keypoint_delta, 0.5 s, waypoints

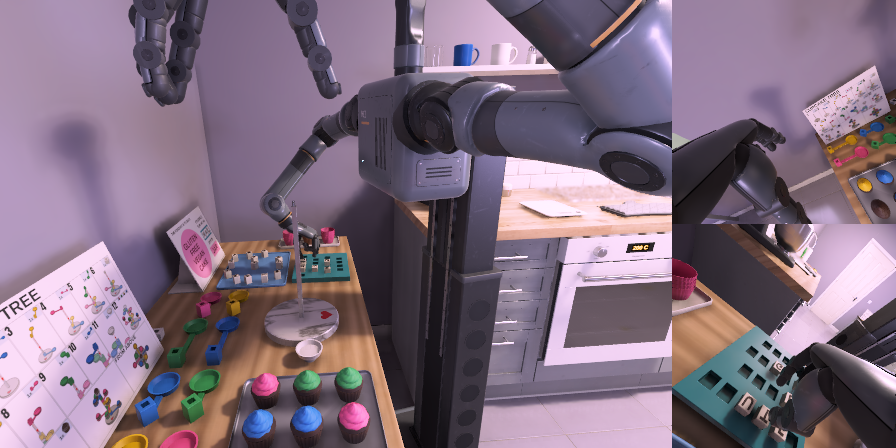R -114 481 1117, 0 100 0, 100 0 6, 16, tips 17 23 124, 26 69 125, 6 44 75, -13 41 66. L -63 -22 282, 0 100 0, 97 0 23, 96, tips 17 13 122, 29 -106 123, 6 -107 125, -18 -107 121. Base. Camera 549, -1 31 95, 100 3 0

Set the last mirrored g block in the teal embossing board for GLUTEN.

R390509568502500480497500521t500500500i500500500m500500500r500500500 L500500500 B500500500
